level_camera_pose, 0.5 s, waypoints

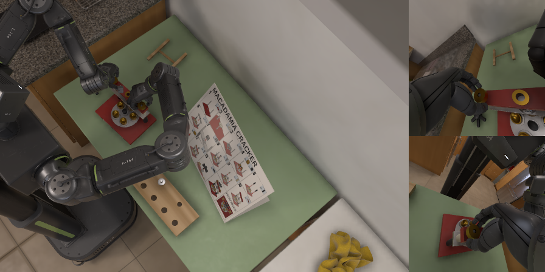R -164 1381 591, 0 100 0, -98 0 -21, 32, tips 12 17 104, 20 61 105, 5 62 105, -8 34 55, -18 33 50. L -271 1382 688, 0 100 0, -13 0 -99, 32, tips 12 -16 105, 20 -61 106, 5 -61 105, -8 -34 56, -18 -33 50. Base. Camera 1550, 4 94 33, 100 -4 0
R459845398500600500402500479032t500500500i500500500m500500500r500500500l500500500 L432846422500600500487500401032t500500500i500500500m500500500r500500500l500500500 B500500500

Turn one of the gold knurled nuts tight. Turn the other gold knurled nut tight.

R459845398500600500401500514024t500504501i500497500m500497499l500500499 L432846422500600500453500412009t500494499i499507499m500505500l500500499
